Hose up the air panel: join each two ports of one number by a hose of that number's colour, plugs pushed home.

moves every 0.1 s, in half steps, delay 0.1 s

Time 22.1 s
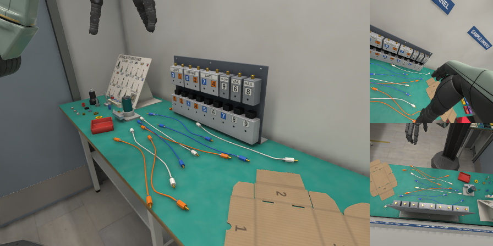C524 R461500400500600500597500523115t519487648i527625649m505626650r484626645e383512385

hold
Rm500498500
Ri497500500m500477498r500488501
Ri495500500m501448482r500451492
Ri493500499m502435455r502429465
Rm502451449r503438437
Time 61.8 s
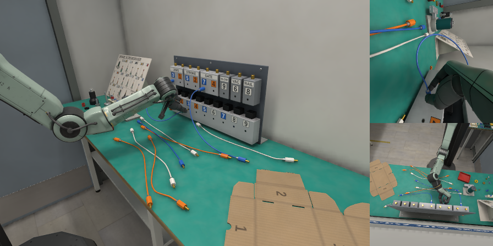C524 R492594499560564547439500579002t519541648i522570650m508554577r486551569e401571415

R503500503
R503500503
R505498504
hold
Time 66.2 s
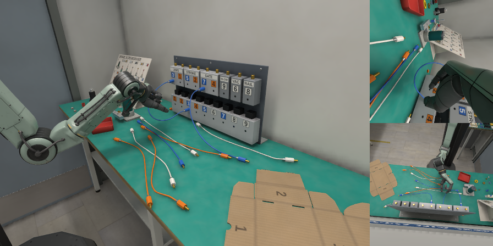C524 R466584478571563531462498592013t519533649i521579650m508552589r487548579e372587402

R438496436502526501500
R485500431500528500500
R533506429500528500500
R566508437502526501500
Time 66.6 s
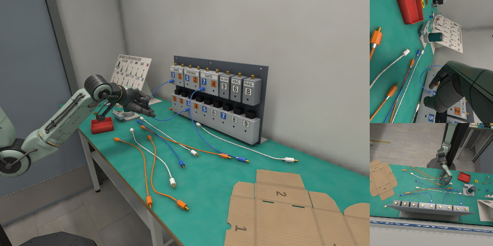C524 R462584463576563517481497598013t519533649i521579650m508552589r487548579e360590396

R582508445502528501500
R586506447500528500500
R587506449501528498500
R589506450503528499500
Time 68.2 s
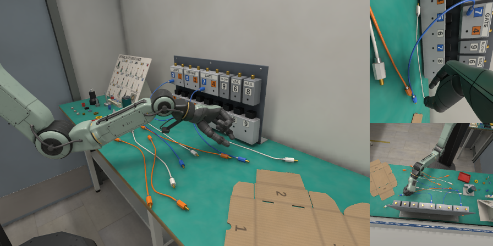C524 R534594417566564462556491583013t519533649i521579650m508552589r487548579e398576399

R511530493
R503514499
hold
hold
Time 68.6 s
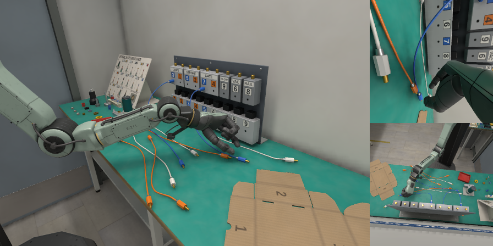C524 R537599416565564460558491581013t519533649i521579650m508552589r487548579e401575399

R508512495501502498500t500502500i500499500
R519524488t500506500i500495500
R523532483
R521532484t500505500i500495500
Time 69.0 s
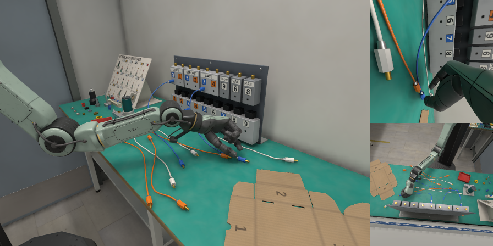C524 R540604413565564459559491580007t519537649i521575650m508552589r487548579e403573398

R512526492t500503499i500496499
R505520498t500501500i500499500
Rt500502499i500497499
R498506499t501507498i501493498m500500498r500500498
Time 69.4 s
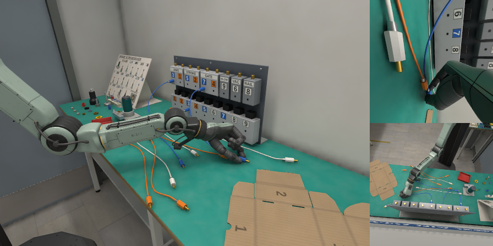C524 R542607412565564459559491580003t518540648i521573650m508552589r487548579e404573398

Rt502512496i502488496m500500496r500500496
Rt503512496i502488496
R500500500t503511497m500500496r500500496
R500484500m500500496r500500497
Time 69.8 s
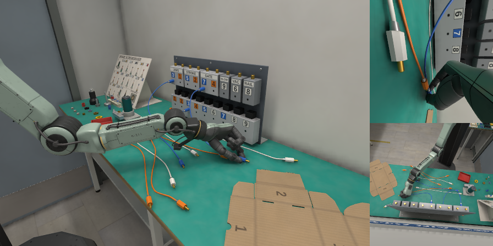C524 R542608412565564459559491580000t518543647i521571649m508552586r487548576e404573398

R497464501497496501500t503508498i502491497m500500496r500500497
R492446505496482500500t502504499i501496499m500500496r500501497
R483442511494470500500t501503499i500497499m500500496r500501497
R471450519492464499500t501505499i500496499r500501497
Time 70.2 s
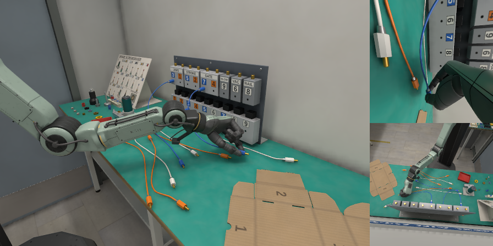C524 R540598414570563465549494587001t519541648i522571649m508552580r487549571e404573397

R464464527492462499500t501507498i501494498m500501497r500501497
R460476532493462502500t501508498i501492498
R459482536493462502500t501509497i501491497m500501498r500501498
R456488537492462499500t501511497i501490497m500501498r500502499
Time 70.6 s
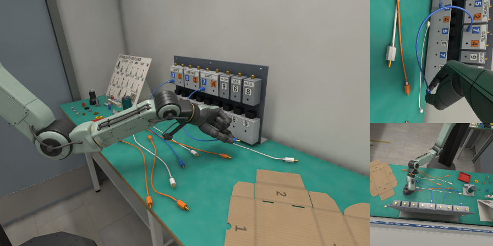C524 R533592420577561480526499597001t519542648i522570649m508553577r487550569e402574395

R454492536491462501500i502489497
R456492537493462502500
R458492538493462502500t502512497
R458496538491462501500i502488496
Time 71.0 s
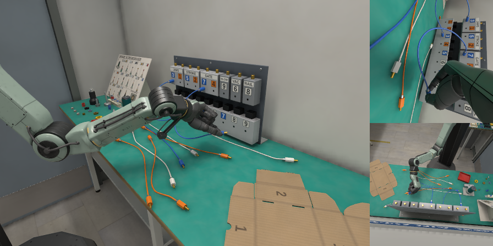C524 R523590429580560499498505600001t519542648i522570650m508554576r487552568e400575394

R461496541491462501500
R466496545493462502500
R476500547493462502500
R498510546493462502500
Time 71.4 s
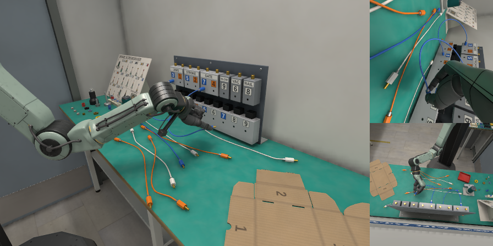C524 R515589440577561520466512593001t519542648i522570650m508554576r487552568e403574395

R519516546493462502500
R535518539493466502500
R539516532494470500500
R536512528496480500500
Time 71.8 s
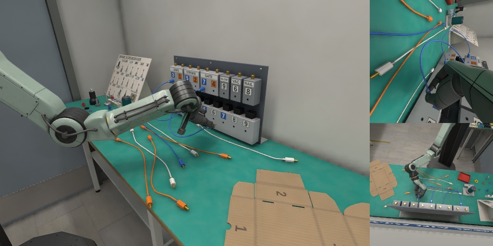C524 R520593449570562534446516582001t519542648i522570650m508554576r487552568e413566397

R533506527497490501500
R523502519
hold
Rt501510497i501490497
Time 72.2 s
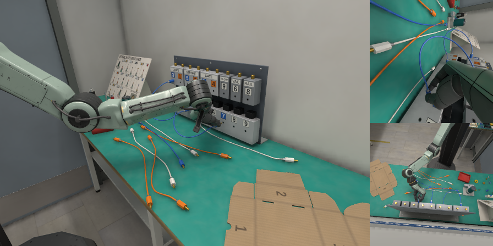C524 R526594454567563538440517578001t519542648i522570650m508554576r487552568e423556400

Rt501506498i500494498r500500499
Rt501505499i500496499m500500501r500499500
Rr500499501
Rm500499502
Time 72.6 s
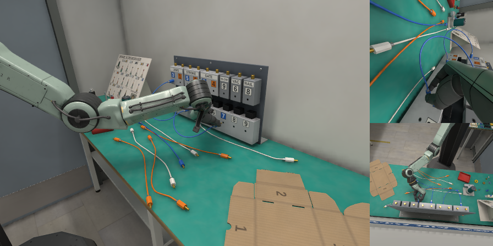C524 R526594454567563538440517578002t519542648i521571650m509554576r487551568e423556400

R500500500
Ri501494498
R504500501497494501500t501508497i501492497
R510500502497488503500i501491497m500501499r500500499
R511498504499490504500t501510497i501490497
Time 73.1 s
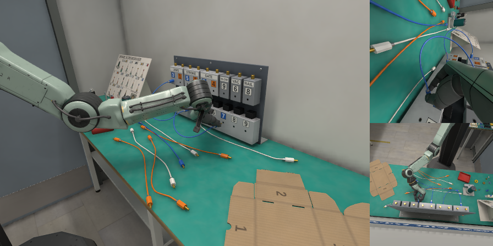C524 R526594454566564539437518576001t519542648i521570650m509553577r487551569e426552400

R507498505t501512497i502489497
R505498504t501513496i502487496
R505498504i502488496m500500499
R505498504t502512497
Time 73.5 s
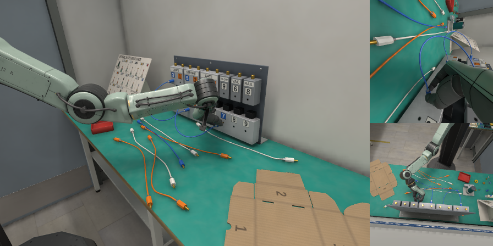C524 R528594455564565541435517574001t518542648i522570650m509554576r487551568e429548401

R505500504
R505500504t502514496i502486495
R506500507t502516495i503484495
R510500508t502520493i503481493
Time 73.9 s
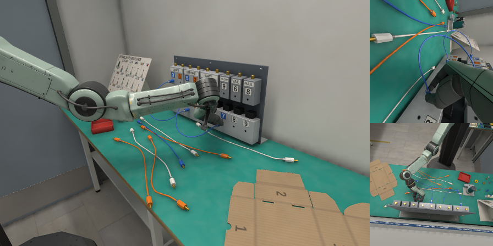C524 R529594455564565541435517574000t519542648i522570650m509554576r487551568e430547401

R513500511t502524491i504477491
R515500512t503527489i505474489
R515500512t503530487i505471486
R516500514t503533485i506468484
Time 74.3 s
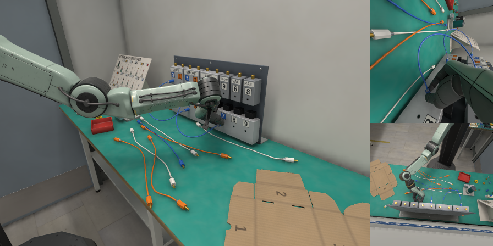C524 R530594456563566541435517574000t519543648i521569650m509554575r487551568e432544402

R518500515t503532486
R518500515t504532486
R515502512
hold
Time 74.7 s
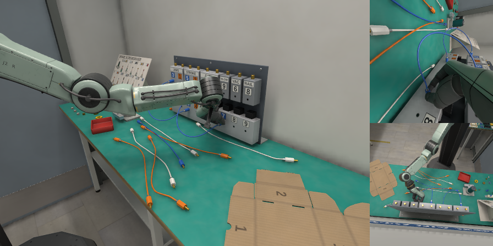C524 R531594457563566541435517574000t520544648i523569650m509554575r487551568e433542403

hold
R509502505
R502502501
R499502497
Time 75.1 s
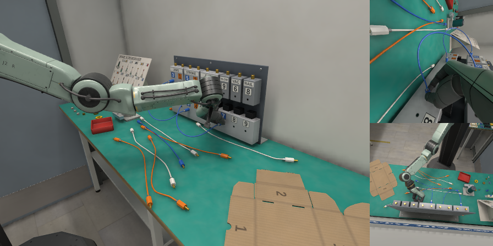C524 R531594457563566541435517574000t521544648i523569650m509554575r487551568e433542403

R495500496t502525490i503475489
Rt501509497i501491497
Rt501500500i499500500
R495502496t500499500i497501500
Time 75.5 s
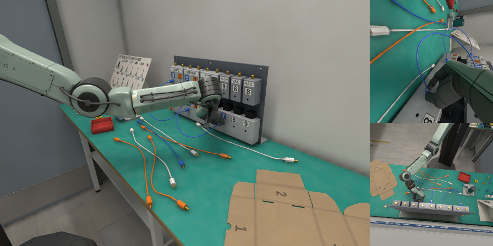C524 R531593457564565541435517574000t520544648i527570650m509554575r487551568e431545402

Rt501499500i499500500
Ri499500499
Rt502498500i499502499
Rt501496500i499504499
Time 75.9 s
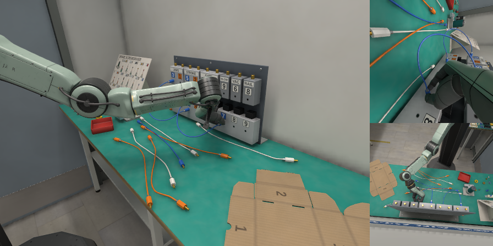C524 R530594457564565541435517574003t519541648i523572651m509554575r487551568e431545402

Rt501496499
Rt500497500m500499503r500499502
R498498499i499501500m500498508r500499506
R489486496t499499501m500498509r500499506
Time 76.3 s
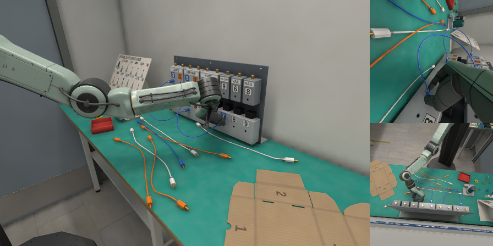C524 R530594457564565541435517574008t521537648i522576650m509554576r487551568e431545402

R475474486499502502500m499499509r500499507
R460470475500506506500m499500503r500499506
R449474464502512511500m500500503r500499505
R444478460504516517500i499500501m500500503r500499503
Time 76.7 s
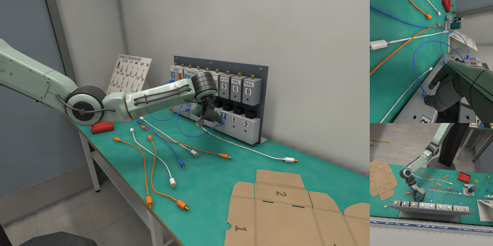C524 R525589453563567539436516575008t520536649i522576650m508552586r487549576e426552400

R440482456506520524500
R436486453507524528500m500501502r500500501
R438490449507526528500
R438492449507526528500
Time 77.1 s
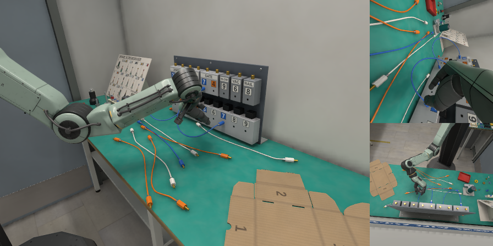C524 R511585443558575533447504585009t520536649i521576651m508552589r487548579e416563395

R436492448507526528500
R436492453508526529500
R436494459508526529500
R448496468504522523500
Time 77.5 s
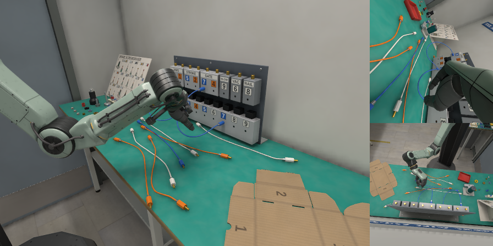C524 R495584431546585526469488594009t520536649i521576651m508552589r487549580e404573389

R473498486501510513500
hold
R502502501
hold
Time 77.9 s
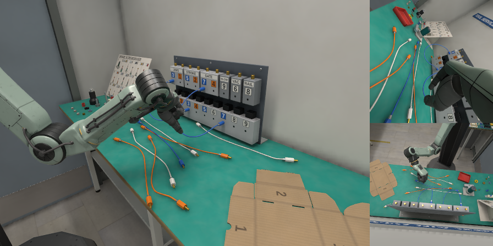C524 R490583428540588524476485596009t520536649i521576651m508552589r487549580e402574389

Rt500499500i500502500
Rt500490502i499513502
Rt499473503i498530502
Rt500461501i499541499
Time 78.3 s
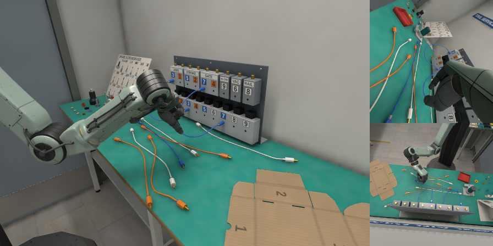C524 R490584428540588524476485596012t520535649i520579651m508553589r487549580e402574389

Rt500461497i500533496
Rt501474496i501521496
Rt500487497
Ri500506498
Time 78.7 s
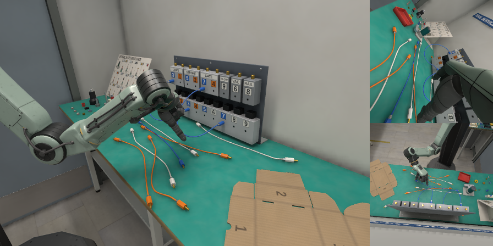C524 R490584428540588524476485596075t519492649i520619650m508553589r487549580e402574389

hold
R489502511502506505500t500503501i500492502
R466508534504516517500t500506501i500489501
R446514553504524523500t500509501i500486501
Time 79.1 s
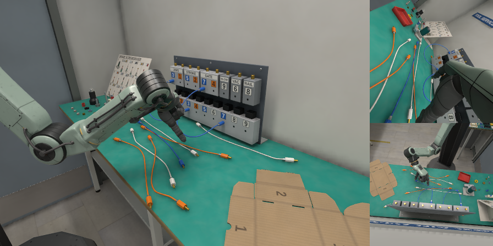C524 R488584430538589524480483597079t519488648i520621649m508553589r487549580e399576390

R443516560505526526500t500511501i500489500
R445516561507526528500t500511500i500490500
R448516560507526528500t500511500i500489497
R448516560507526526500t500510500i500489491
